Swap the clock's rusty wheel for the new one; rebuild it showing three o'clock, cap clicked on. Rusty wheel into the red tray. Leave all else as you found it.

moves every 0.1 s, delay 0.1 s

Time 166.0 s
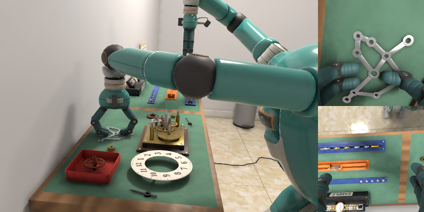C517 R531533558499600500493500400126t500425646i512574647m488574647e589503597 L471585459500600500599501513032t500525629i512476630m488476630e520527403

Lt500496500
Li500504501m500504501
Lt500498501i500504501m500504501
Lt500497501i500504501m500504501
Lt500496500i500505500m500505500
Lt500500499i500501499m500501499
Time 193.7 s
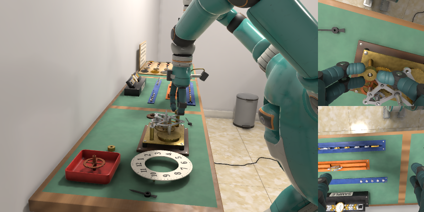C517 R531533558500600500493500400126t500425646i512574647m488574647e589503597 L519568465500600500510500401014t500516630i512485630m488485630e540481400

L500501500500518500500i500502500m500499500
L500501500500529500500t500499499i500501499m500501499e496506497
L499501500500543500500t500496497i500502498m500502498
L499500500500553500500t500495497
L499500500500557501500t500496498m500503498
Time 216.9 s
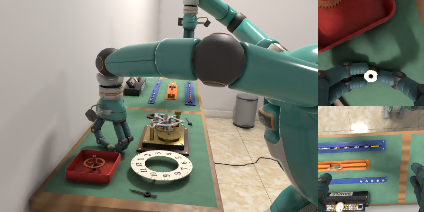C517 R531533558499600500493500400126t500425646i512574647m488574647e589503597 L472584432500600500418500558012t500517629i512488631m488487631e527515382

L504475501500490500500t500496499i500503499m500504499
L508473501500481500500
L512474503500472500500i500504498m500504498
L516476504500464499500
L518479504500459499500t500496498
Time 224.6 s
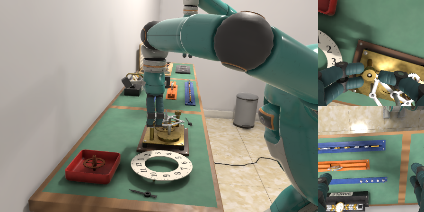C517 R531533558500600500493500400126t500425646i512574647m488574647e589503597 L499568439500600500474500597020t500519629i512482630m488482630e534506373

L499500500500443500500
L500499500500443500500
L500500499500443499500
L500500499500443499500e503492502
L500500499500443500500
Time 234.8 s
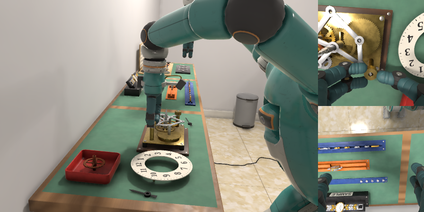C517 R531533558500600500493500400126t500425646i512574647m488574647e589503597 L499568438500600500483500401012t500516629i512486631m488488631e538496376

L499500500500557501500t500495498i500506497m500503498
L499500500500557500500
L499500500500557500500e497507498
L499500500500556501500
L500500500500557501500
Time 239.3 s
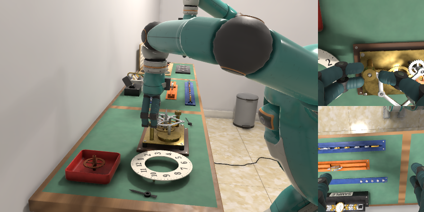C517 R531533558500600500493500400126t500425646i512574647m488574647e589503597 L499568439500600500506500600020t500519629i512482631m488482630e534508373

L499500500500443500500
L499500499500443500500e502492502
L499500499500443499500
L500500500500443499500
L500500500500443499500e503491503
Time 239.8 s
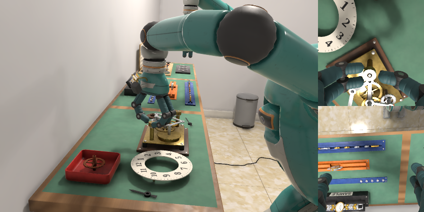C517 R531533558499600500493500400126t500425646i512574647m488574647e589503597 L499568438500600500415500552020t500519629i512482631m488482630e535504374

L500499499500443500500
L500499499499443500500
L500500499500443499500
L500501499500443499500e503492503
L500500499500444500500
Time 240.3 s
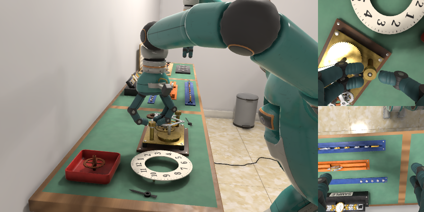C517 R531533558500600500493500400126t500425646i512574647m488574647e589503597 L499568438500600500414500449020t500519629i512482631m488482630e537500375

L501499500500444500500
L501500500500443499500e503491504
L500500500500445500500
L500500500500458500500
L501500500500472500500
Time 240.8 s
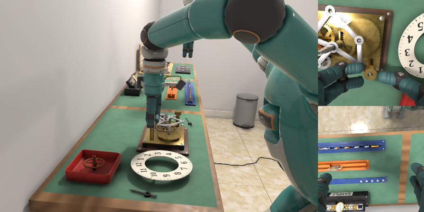C517 R531533558499600500493500400126t500425646i512574647m488574647e589503597 L499568438500600500503500400020t500519629i512482631m488482630e538495377

L501500500500486500500
L500500500500496500500
hold
hold
L500500500500501500500t500495500i500505499m500504500
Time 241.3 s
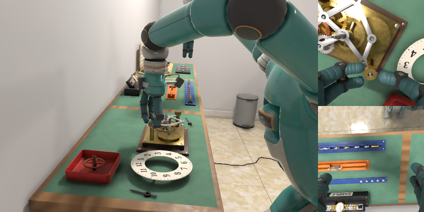C517 R531533558500600500493500400126t500425646i512574647m488574647e589503597 L499568438500600500529500404020t500519629i512482631m488482630e539494377

L500500500500503500500m500505500
L500500500500505500500t500495500i500505499m500505500
L500500500500509500500t500501500i500505500m500505500
L500500500500518500500t500502500i500499500m500505500
L500500500500528500500t500500499i500501499m500501499e499503499
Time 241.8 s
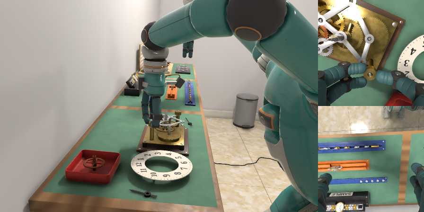C517 R531533558500600500493500400126t500425646i512574647m488574647e589503597 L499568438500600500521500402012t500516630i512486631m488487631e539494377

L500501500500541500500t500496498i500502498
L500501500500552500500t500495498i500504498m500502498
L500500500500556500500
L500500500500556500500t500496498i500505498m500504498e498505498
L500500500500557501500
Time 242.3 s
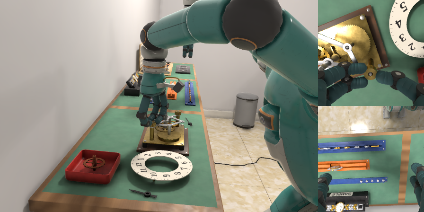C517 R531533558500600500493500400126t500425646i512574647m488574647e589503597 L499568438500600500444500417011t500515629i512486630m488488630e537498375

L500500500500557501500
L500500500500556501500t500496498
L499500500500556500500
L499501500500557500500e498505499
L499501500500557501500
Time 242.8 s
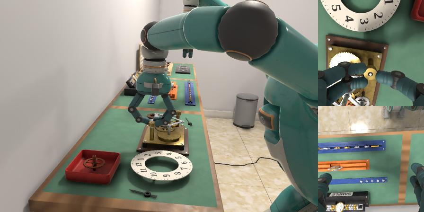C517 R531533558499600500493500400126t500425646i512574647m488574647e589503597 L499568439500600500400500509011t500515629i512486631m488488630e535503374

L499500500500556501500
L499501500500557501500
L499501500501556501500e499506497
L499501500501557500500
L499501500500557500500
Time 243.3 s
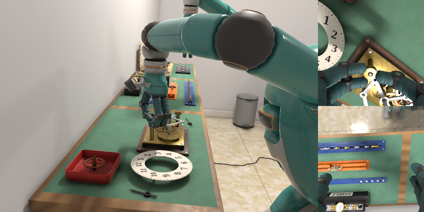C517 R531533558499600500493500400126t500425646i512574647m488574647e589503597 L500568439500600500461500592011t500515629i512486630m488488630e535506373

L499501501500556501500
L499500501500557501500e499504499
L499500501500556500500
L499501501500557500500
L499501501501557500500e499504499
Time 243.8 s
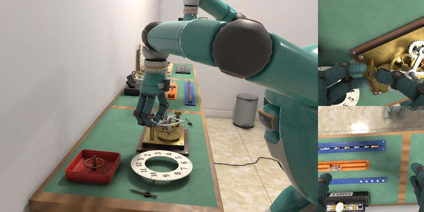C517 R531533558500600500493500400126t500425646i512574647m488574647e589503597 L500568438500600499562501578011t500515629i512486630m488488630e533510372

L500500501501557500500
L500500501500557500500
L500501501500557501500
L500501501501557500500
L500501501500557500500e499505499
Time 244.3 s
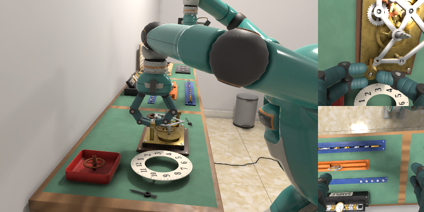C517 R531533558500600500493500400126t500425646i512574647m488574647e589503597 L499568438500600500599500483011t500515629i512486630m488489630e533513371

L501501501500555500500
L501501501500543500500
L501501501500528500500
L501500501500514500500
hold
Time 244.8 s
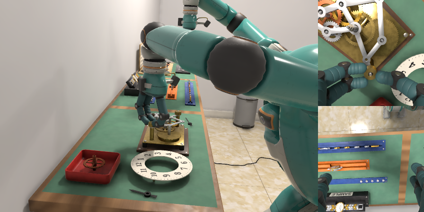C517 R531533558500600500493500400126t500425646i512574647m488574647e589503597 L499568438500600500552500414011t500515629i512486631m488489630e532516371

hold
L501501500500498500500t500497499m500503499
L501501500500494500500t500499500i500502500m500501500
L502500501500484500500t500501500i500499500m500499500e502495499
L501501501500473499500t500502500i500497500m500498500
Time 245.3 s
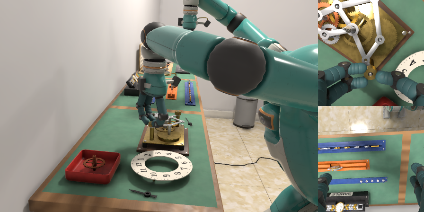C517 R531533558499600500493500400126t500425646i512574647m488574647e589503597 L499568438500600500551500414011t500515629i512486631m488488630e532516371

L501501501500459499500t500504500i500496500m500497500
L501500501500449500500e501495501
L501499501500446500500t500502500m500498500
L500500500500445500500t500500499e502492501
L500500500500445499500t500499500
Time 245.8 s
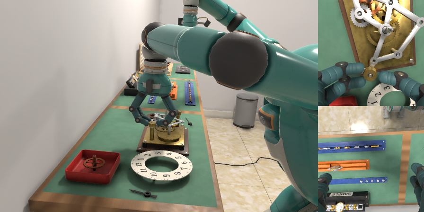C517 R531533558500600500493500400126t500425646i512574647m488574647e589503597 L500568438500600500597500476019t500519629i512482631m488485631e533513371

L500500501500444499500m500498500
L499500501500444500500t500500501e502493501
L499500501500445500500m500498500
L500500500500445500500
L500500500500445499500e501493503
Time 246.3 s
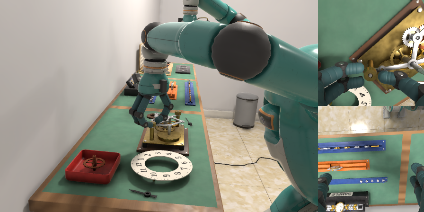C517 R531533558500600500493500400126t500425646i512574647m488574647e589503597 L499569439500600500569500572020t500519629i512482631m488483631e533510372

L499500500500444499500
L499499501500444500500
L499500500500445500500
L499500500500445499500e502493502
L499500499500444499500
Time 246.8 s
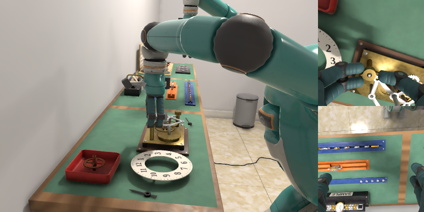C517 R531533558500600500493500400126t500425646i512574647m488574647e589503597 L499568439500600500472500596020t500519629i512482631m488482631e534507373

L500500500499445500500
L500500499500445500500e503491502
L500500499500445500500
L500500499500445499500
L500500500500444499500
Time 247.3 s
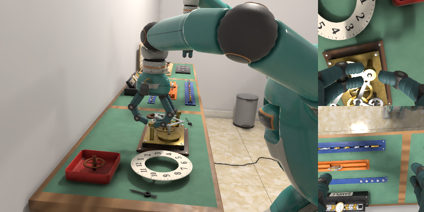C517 R531533558499600500493500400126t500425646i512574647m488574647e589503597 L499568438500600500403500523020t500519629i512482631m488482631e536503374

L499500499500444500500e504489503
L500500499500447500500
L501499500500459500500
L500500500500473500500
L500500500500486500500
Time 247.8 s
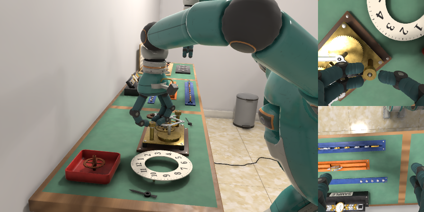C517 R531533558500600500493500400126t500425646i512574647m488574647e589503597 L499568438500600500426500433020t500519629i512482631m488482631e537499375

L500500500
hold
hold
L500500500500501499500t500495500i500505500m500505500
L500500500500503500500
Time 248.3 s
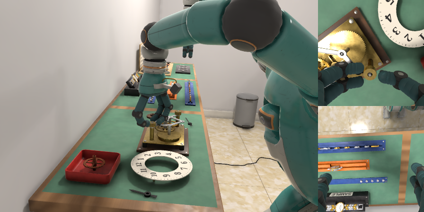C517 R531533558500600500493500400126t500425646i512574647m488574647e589503597 L499568438500600500434500425020t500519629i512482631m488482631e537498375

L500500500500505500500t500495500i500505500m500505500
L500500500500509500500t500501500m500505500
L500500500500517500500i500501499m500500499
L500501500500527500500t500499498i500503498m500501498
L500501500500540500500t500496498m500501499
